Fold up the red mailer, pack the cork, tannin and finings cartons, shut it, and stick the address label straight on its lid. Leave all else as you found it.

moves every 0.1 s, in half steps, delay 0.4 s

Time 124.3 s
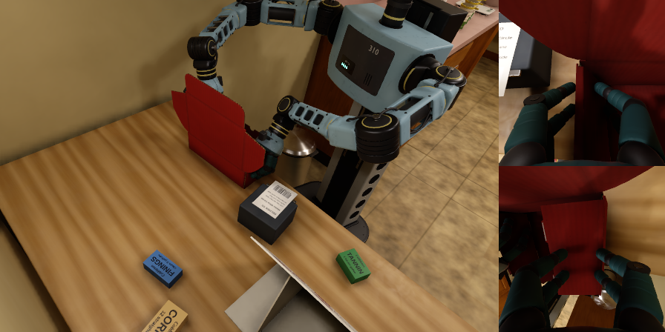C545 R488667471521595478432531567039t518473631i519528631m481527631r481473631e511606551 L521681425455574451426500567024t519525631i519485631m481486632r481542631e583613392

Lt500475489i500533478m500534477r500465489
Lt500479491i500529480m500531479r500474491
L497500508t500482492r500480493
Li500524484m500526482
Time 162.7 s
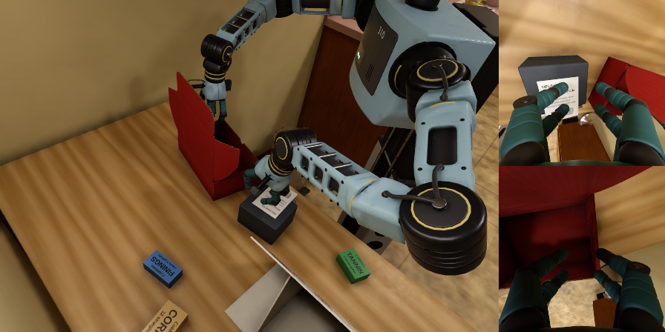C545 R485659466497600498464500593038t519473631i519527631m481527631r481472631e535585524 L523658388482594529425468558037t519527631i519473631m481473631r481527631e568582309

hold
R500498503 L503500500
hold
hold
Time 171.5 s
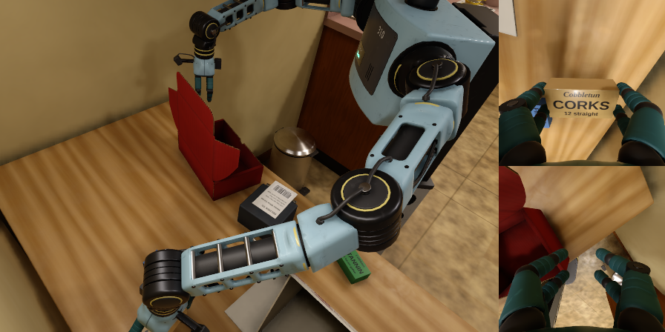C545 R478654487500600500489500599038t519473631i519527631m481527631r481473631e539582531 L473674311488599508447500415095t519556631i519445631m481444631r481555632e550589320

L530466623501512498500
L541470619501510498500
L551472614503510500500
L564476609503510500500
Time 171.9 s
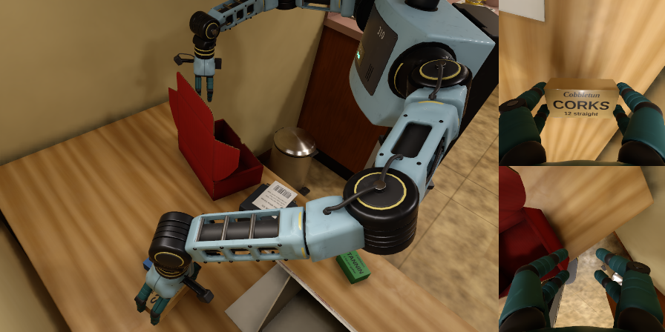C545 R478654487500600500489500599038t519473631i519527631m481527631r481473631e539582531 L475669327488599507443499418095t519556631i519445631m481444631r481555632e552585318

L575478605503510500500
L582480603501510498500
L586480601501510498500
L587482599501510498500
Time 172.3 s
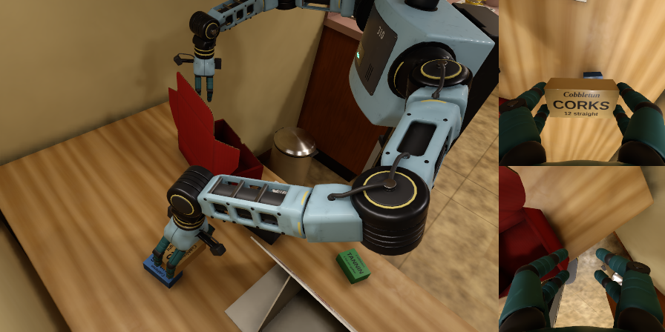C545 R478655487500600500489500599038t519473631i519527631m481527631r481473631e539582531 L481664348489599508438499421095t519556631i519445631m481444631r481555632e554583316

L587482599501508498500e491500505
L589482601501508498500e481500511
L589482601501510498500
L589482601501510498500
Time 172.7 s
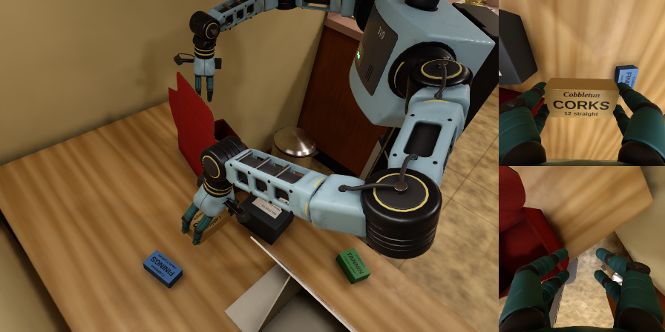C545 R478654487500600500489500599038t519473631i519527631m481527631r481473631e539582531 L496660368489599509433499426095t519556631i519445631m481444631r481555632e557583315

L587482599501510498500
L587482599501510498500
L586482598501510498500
L574484597501510498500
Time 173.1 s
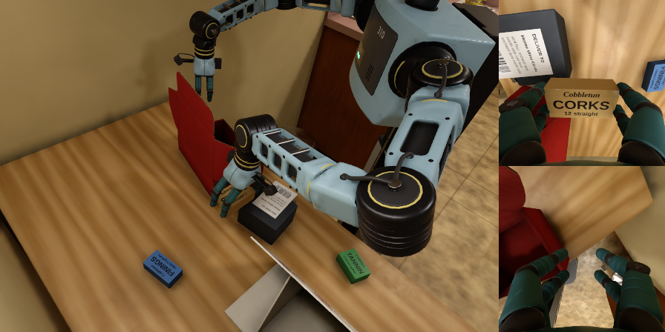C545 R478654487500600500489500599038t519473631i519527631m481527631r481473631e539582531 L509657383490599509430499429095t519556631i519445631m481444631r481555632e554583316

L558488594501508498500
L534490593501508498500e437522580
L511494590500508500500e440516583
L482498588502510501500e447510583
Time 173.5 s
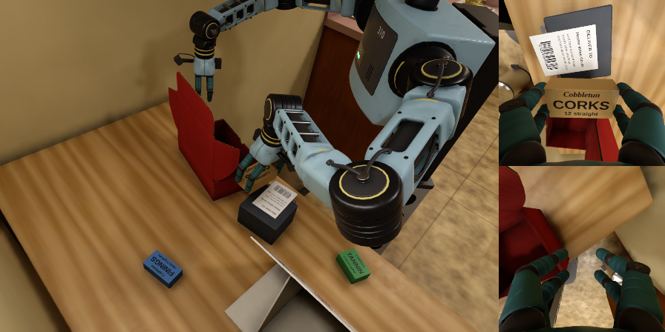C545 R478654487500600500489500599038t519473631i519527631m481527631r481473631e539582531 L523654400490599510426500433095t519556631i519445631m481444631r481555632e547587322

L459502585502508501500
L434506580503508500500
L415508578503508500500
L403508579502508501500
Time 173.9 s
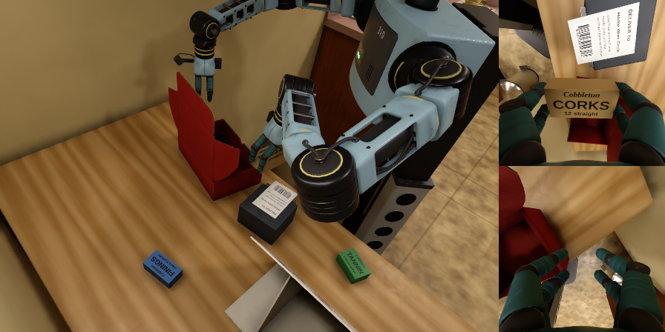C545 R478654487500600500489500599038t519473631i519527631m481527631r481473631e539582531 L530653419492599510422500437095t519556631i519445631m481444631r481555632e534591339

L398510578502508501500
L397508576502508501500
L398510575503508502500
L399512573502506504500
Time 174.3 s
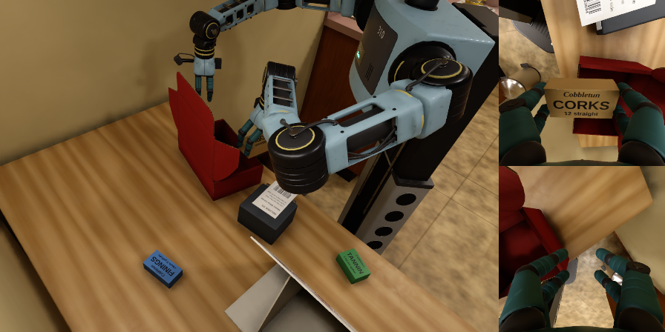C545 R478655487500600500489500599038t519473631i519527631m481527631r481473631e539582531 L520654431493599511420500441095t519556631i519445631m481444631r481555632e529592350

L403518569502506504500
L422536548
L442560525502504504500
L465578506
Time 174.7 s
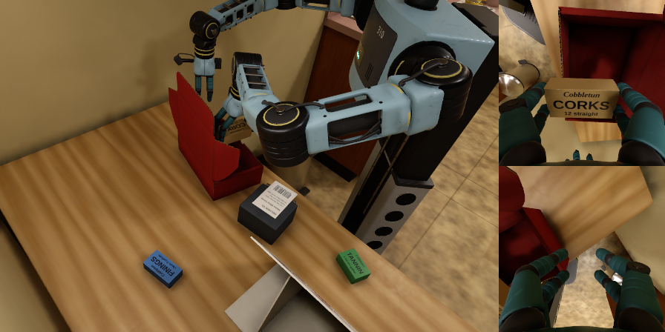C545 R478655487500600500489500599038t519473631i519527631m481527631r481473631e539582531 L502656445494599511417501445095t519556631i519445631m481444631r481555632e525593366

L481588495
L492588491
L498584493
L499568494
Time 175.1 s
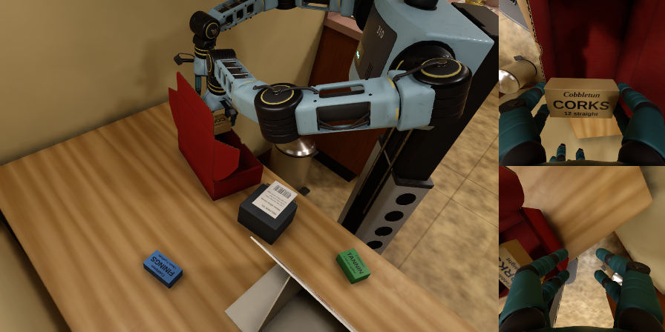C545 R478655487500600500489500599038t519473631i519527631m481527631r481473631e539582531 L488662455494599511415501447095t519556631i519445631m481444631r481555632e525594381

L501548496
L501526496
L502510494
hold
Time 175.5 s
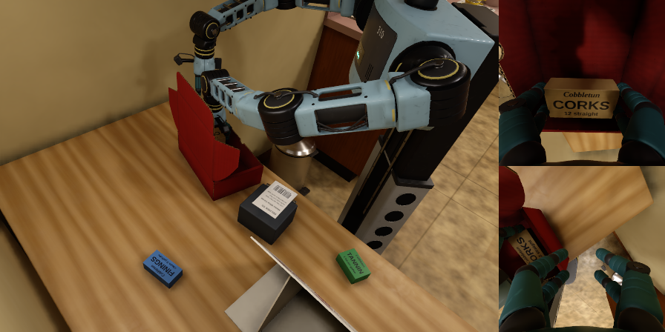C545 R478655487500600500489500599038t519473631i519527631m481527631r481473631e539582531 L485677455494599511415501448095t519556631i519445631m481444631r481555632e528600387

hold
hold
hold
hold
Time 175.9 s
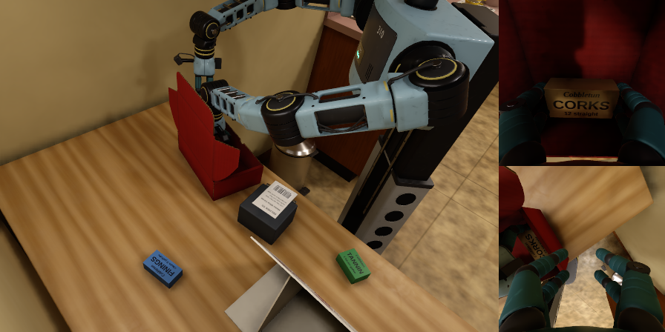C545 R478655487500600500489500599038t519473631i519527631m481527631r481473631e539582531 L485684455493599512415500448095t519556631i519445631m481444631r481555632e530603389

L501498496
L501500493
hold
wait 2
Lt500492501i499513502m499512502r499489502
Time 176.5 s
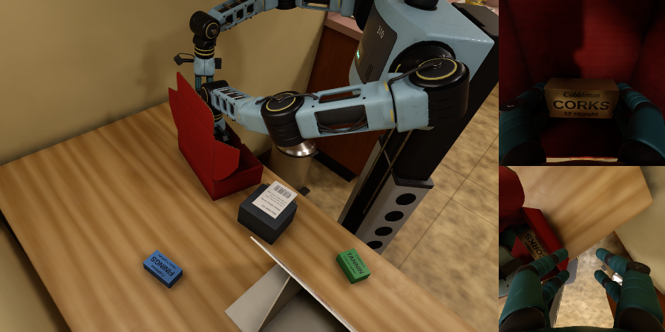C545 R478655487500600500489500599038t519473631i519527631m481527631r481473631e539582531 L485684455493599512415500448095t519556631i519445631m481444631r481555632e530603389

Lt500497501i500505501m500505501r500496501
Lt500501500i500499500m500499500r500501500
Lt500503500i500497500m500497500r500503500
Lt500504500i500496500m500496500r500504500
Lt500508500i500491500m500492500r500508500
Lt500506500i500493500m500494500
Li500496500
L502496497
L502468497
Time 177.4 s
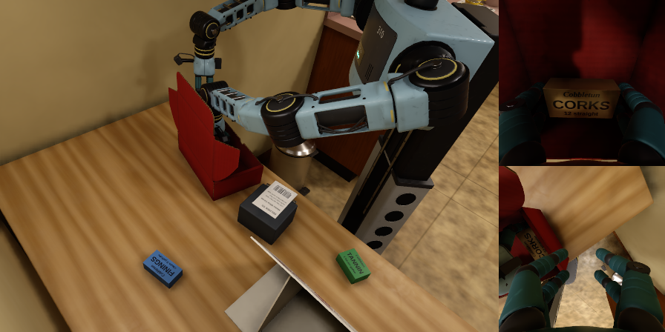C545 R478655487500600500489500599038t519473631i519527631m481527631r481473631e539582531 L485684454493599512415500448102t519559631i519441631m481441631r481558631e530603388

L504432498
L506402499
L512392501
L525396497500496497500
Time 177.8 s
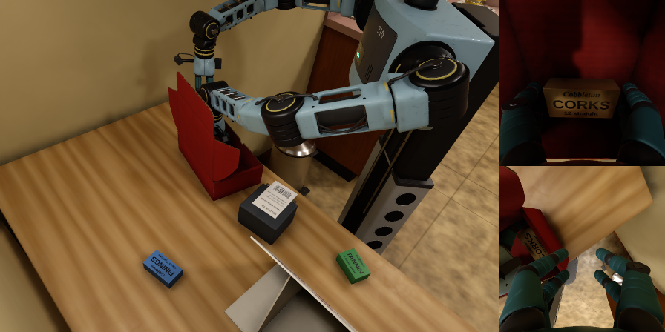C545 R478655487500600500489500599038t519473631i519527631m481527631r481473631e539582531 L485684454493599512415500448112t519565631i519435631m481435631r481565631e530603388

L543408488498492496500
L566436465498486493500
L585464444496480489500
L597484426496476486500
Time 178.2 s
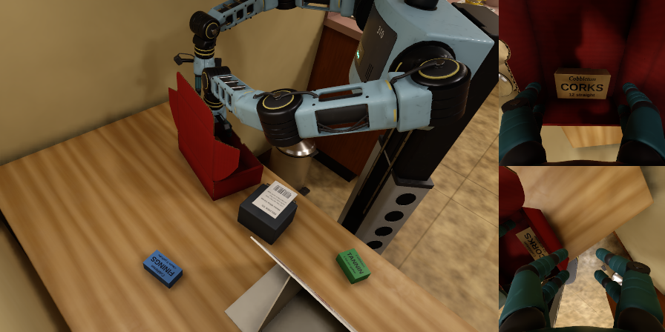C545 R478655487500600500489500599038t519473631i519527631m481527631r481473631e539582531 L486670455492599512415499448112t519565631i519435631m481435631r481565631e526597383

L602492420496472486500
L604496416496472486500e514500414
L606498418494472485500e519502418
L601498417494472485500
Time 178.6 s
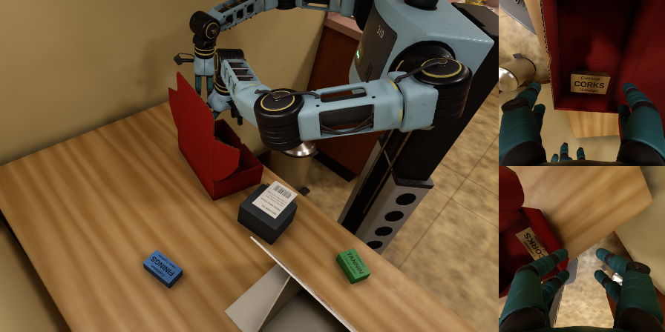C545 R478655487500600500489500599038t519473631i519527631m481527631r481473631e539582531 L495658450494599511419501441112t519565631i519435631m481435631r481565631e524593372

L598500414494472485500
L592504409495470483500
L590506405494466482500
L584510400494462482500
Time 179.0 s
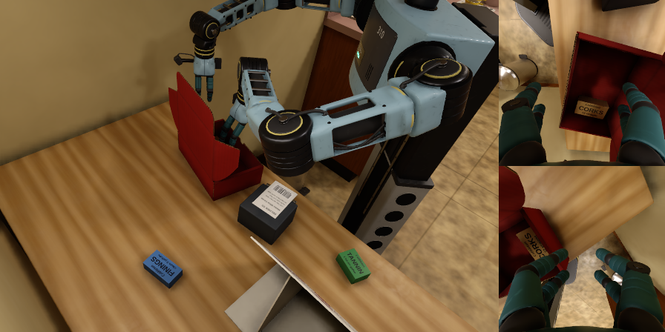C545 R478655487500600500489500599038t519473631i519527631m481527631r481473631e539582531 L515657435500600508432506427112t519565631i519435631m481435631r481565631e528594353

L580512398492460481500
L576514394493460479500
L575514391493460479500
L574514390492460481500
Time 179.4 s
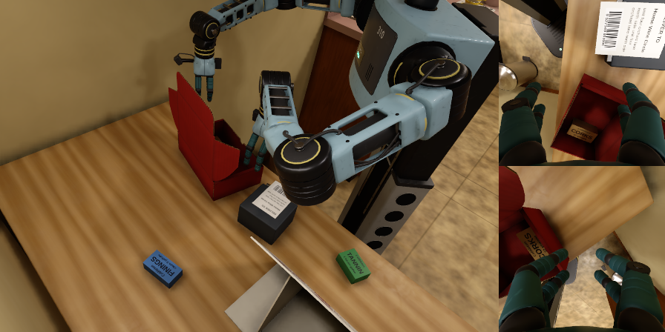C545 R478655487500600500489500599038t519473631i519527631m481527631r481473631e539582531 L529657421506600507445509417112t519565631i519435631m481435631r481565631e533595342

L573516392492460481500
L573516392492458481500
L573516392492458481500
L571516390492460481500
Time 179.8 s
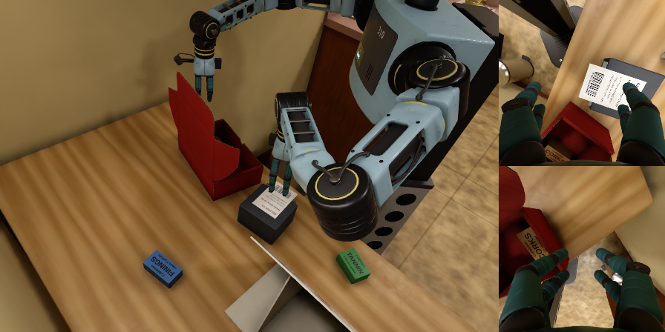C545 R478655487500600500489500599038t519473631i519527631m481527631r481473631e539582531 L542659403515599506467511406112t519565631i519435631m481435631r481565631e546594325

L570516392494460482500
L570516392494460482500
L573514392494460482500
L571512393494460482500
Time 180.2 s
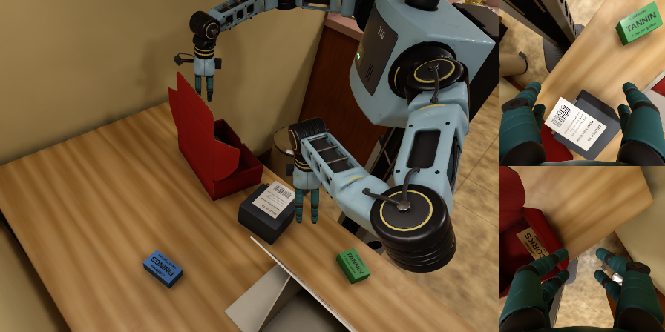C545 R478654487500600500489500599038t519473631i519527631m481527631r481473631e539582531 L556662382525597508496509400112t519565631i519435631m481435631r481565631e571583309

L570512395492460484500e592434506
L552510421494472488500
L529504459496484492500
hold
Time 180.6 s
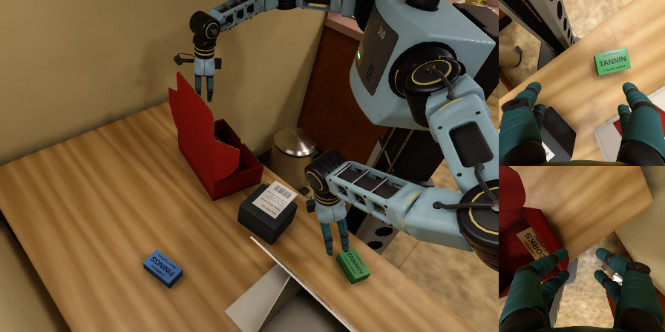C545 R478654487500600500489500599038t519473631i519527631m481527631r481473631e539582531 L567665365532594511518506402112t519565631i519435631m481435631r481565631e586573305

L503500500
hold
Lt500496500i500504500m500504500r500497500
L516524502498498503500t500495500i500506500m500505500r500496500
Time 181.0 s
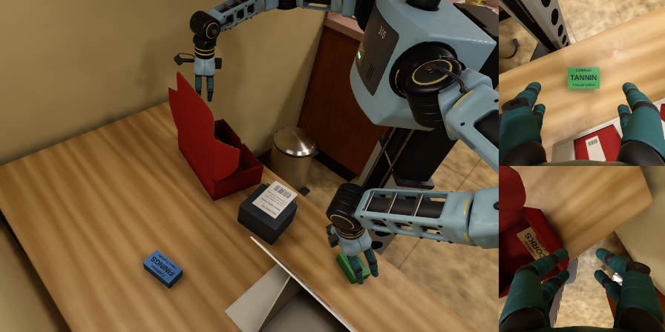C545 R478654487500600500489500599038t519473631i519527631m481527631r481473631e539582531 L577666351537592515536501407112t519565631i519435631m481435631r481565631e599564306

L533554506498496506500t500495500m500505500r500496500
L541572507t500496500i500504500m500505500r500496500
L537572508t500499500m500502500r500499500
L530566511t500496501i500508502m500507502r500494502
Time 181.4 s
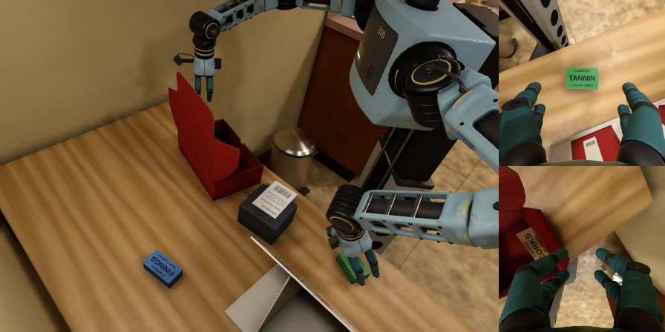C545 R478655487500600500489500599038t519473631i519527631m481527631r481473631e539582531 L577667351538591515537500407112t519564631i519436631m481435631r481564631e599564306

L527562511t500499500i500502500m500501500r500499500
L521544509t500496501i500506501m500506501r500494501
Lt500493501i500510501m500511501r500490501
Lt500501499i500497499m500498499r500501499
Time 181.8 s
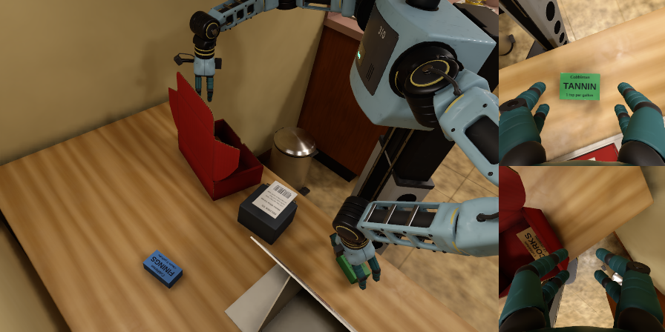C545 R478654487500600500489500599038t519473631i519527631m481527631r481473631e539582531 L582677352535592515539500408101t519558631i519441631m481442631r481559632e594568305

L502500501
hold
hold
hold
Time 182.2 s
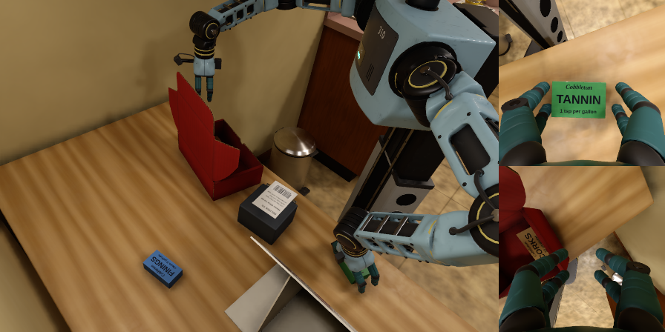C545 R478654487500600500489500599038t519473631i519527631m481527631r481473631e539582531 L586686353535592515539500408090t519554632i519448632m481448632r481554633e589573305

L500500503
hold
L500500503
hold
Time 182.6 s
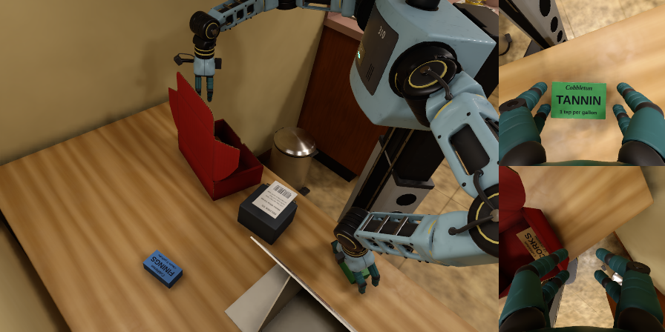C545 R478654487500600500489500599038t519473631i519527631m481527631r481473631e539582531 L586686353535593515539500408098t519557631i519443631m481443631r481557631e588574305

hold
L502500501t500496500i500504500m500504500r500497500
Lt500494500i500506500m500505500r500496500
Lt500494500m500505500
Lt500494500i500505500m500505500r500496499
Lt500494500i500506500m500505500r500496499
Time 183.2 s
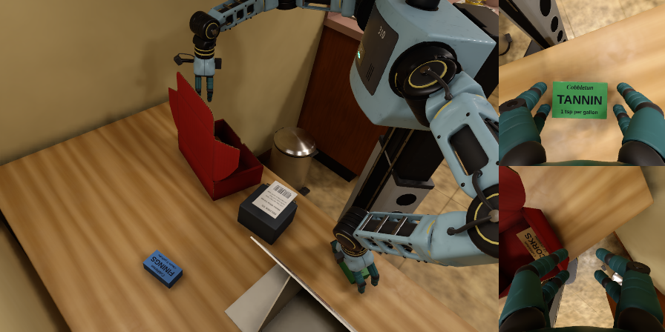C545 R478654487500600500489500599038t519473631i519527631m481527631r481473631e539582531 L586686353535593515538500408098t519557631i519443631m481443631r481557631e588574305

Lt500494500i500506500m500505500r500496500
Lt500494500i500506500m500505500r500495500
Lt500494500i500506500m500505500r500494500
Lt500494500i500506500m500505500
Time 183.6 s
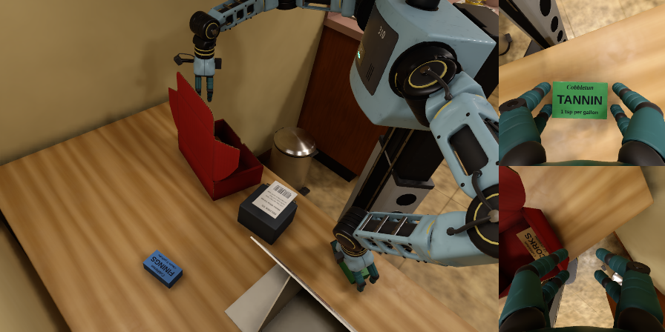C545 R478654487500600500489500599038t519473631i519527631m481527631r481473631e539582531 L586686353535593515539500408084t519549631i519449631m481449631r481552631e588574305

Lt500499500i500501500m500501500r500495500
Lr500494500
Lr500494500
Lr500499500
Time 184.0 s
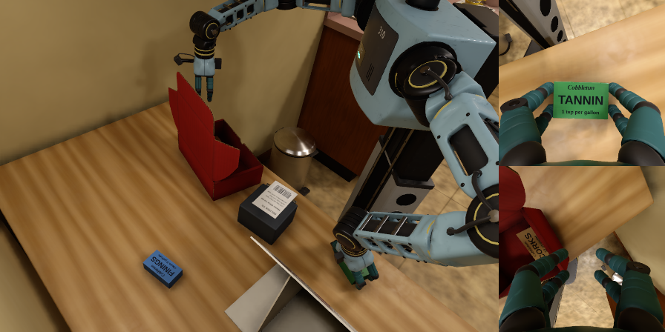C545 R478654487500600500489500599038t519473631i519527631m481527631r481473631e539582531 L586686353535593515539500408072t519543631i519455631m481454631r481547631e588574305

Lt500496500i500507500m500507500r500495500
Lt500492500i500513500m500513500r500490500
Lt500489500i500517500m500517500r500485500
Lm500515500r500485499
hold
L502498501r500486499
L502482501
L502460501
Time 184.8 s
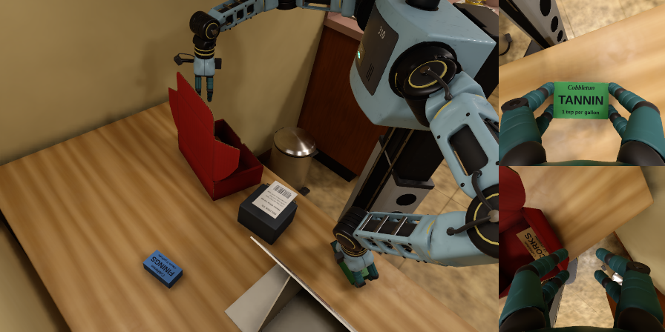C545 R478654487500600500489500599038t519473631i519527631m481527631r481473631e539582531 L586686353535593515538500408070t519542631i519456631m481455631r481542631e588574305

L502444501
L503438502
L503452502
hold
hold
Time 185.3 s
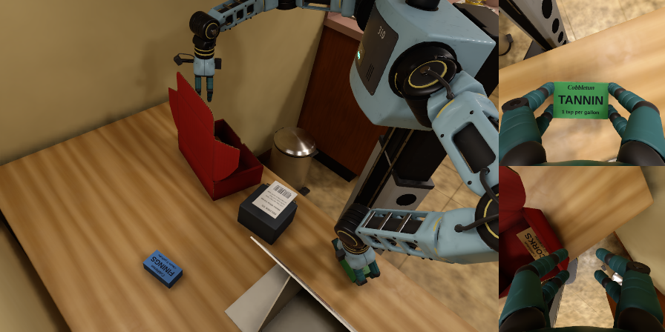C545 R478654487500600500489500599038t519473631i519527631m481527631r481473631e539582531 L586682353535593515539500408070t519542631i519456631m481455631r481542631e590572305

hold
L469480526500514500500
L438462550500530500500
L414448570500542500500
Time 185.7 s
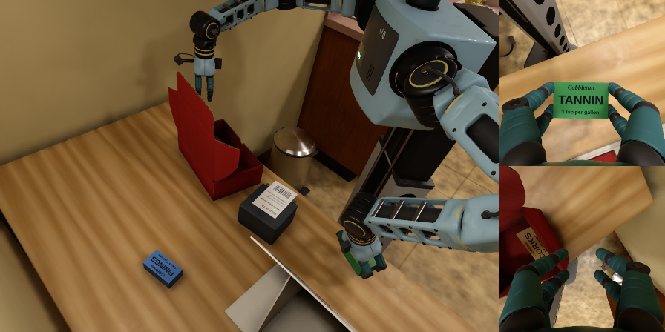C545 R478654487500600500489500599038t519473631i519527631m481527631r481473631e539582531 L586675353535593515538500408070t519542631i519456631m481455631r481542631e596566306

L409448576500546500500
L410450579500546500500
L413452582499546502500
L415458586499544502500e366564544
